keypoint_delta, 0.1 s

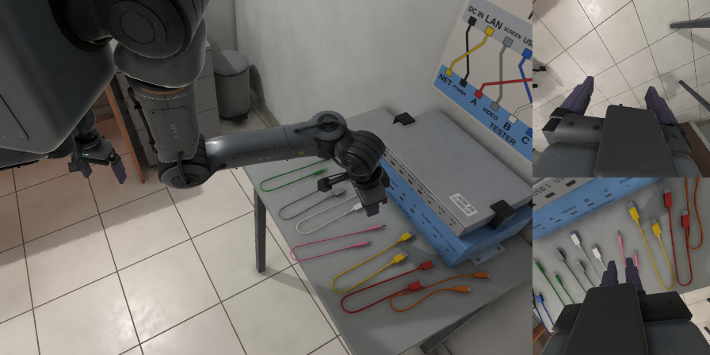R 250 708 502, 30 95 8, 25 0 -97, 18. L -444 784 660, 0 100 0, 98 0 -19, 94. Base. Camera 1604, 1 77 64, 100 -1 0

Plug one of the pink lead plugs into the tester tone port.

R509511502 L500500500 B500500500
